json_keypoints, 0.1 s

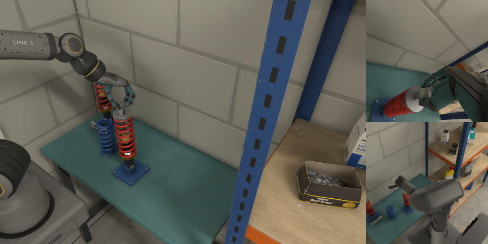R 416 -3 306, 1 1 -100, 74 -68 0, 20, tips 7 23 104, 18 51 105, 4 60 105. Base. Camera -43 -564 785, 64 46 -62, 59 -81 1
{"arm": {"points": [415.3, -3.3, 426.0, 401.4, 10.9, 306.0, 430.8, -16.1, 306.0], "thumb": [6.6, 23.1, 103.5], "index": [17.7, 51.0, 104.6], "middle": [4.4, 60.3, 105.3]}, "base": [0.0, 0.0, 0.000]}

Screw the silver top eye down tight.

{"arm": {"points": [414.1, -7.4, 425.7, 406.8, 2.9, 305.7, 421.0, -17.5, 305.7], "thumb": [23.7, 59.1, 85.5], "index": [16.8, 31.4, 95.3], "middle": [3.8, 44.4, 99.9]}, "base": [-0.1, 0.0, 0.000]}
